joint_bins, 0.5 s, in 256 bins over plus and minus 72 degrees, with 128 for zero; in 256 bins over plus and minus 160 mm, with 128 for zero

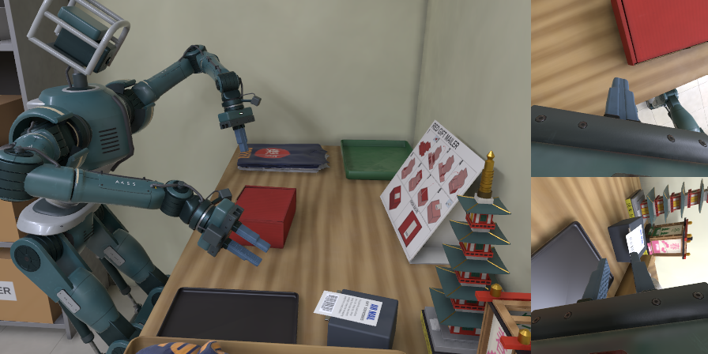R joints 107 67 -122 103 26 -40 -5, 614 -390 133, 87 -12 -47, 46 -10 88, 31. L joints 129 48 -120 115 105 -64 31, 456 169 182, 26 -17 -95, -50 -86 2, 0. Torso joints 316. Base. Camera 785 -1233 617, -17 92 -35, 98 18 -1

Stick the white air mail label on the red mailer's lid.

118 123 131 105 115 141 136 72 128 128 128 128 128 128 128 0 128 128 128 128
